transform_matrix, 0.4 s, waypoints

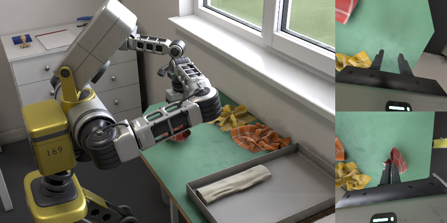R 412 41 114, 0 0 -100, -100 5 0, 5. L 499 243 92, 0 0 -100, 1 100 0, 40. Base. Camera -151 -1078 875, 35 79 -50, 90 -44 -5
right matrix: -0.046 -0.999 -0.002 0.412 -0.999 0.046 0.000 0.041 0.000 0.002 -1.000 0.114; gripper: 0.005
left matrix: -1.000 0.006 0.001 0.499 0.006 1.000 -0.001 0.243 -0.001 -0.001 -1.000 0.092; gripper: 0.040
base: 0.000 0.000 0.000

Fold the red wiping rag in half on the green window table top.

right matrix: -0.056 -0.998 0.001 0.425 -0.998 0.056 0.000 0.026 0.000 -0.001 -1.000 0.090; gripper: 0.007
left matrix: -1.000 0.005 0.002 0.500 0.005 1.000 -0.009 0.243 -0.002 -0.009 -1.000 0.092
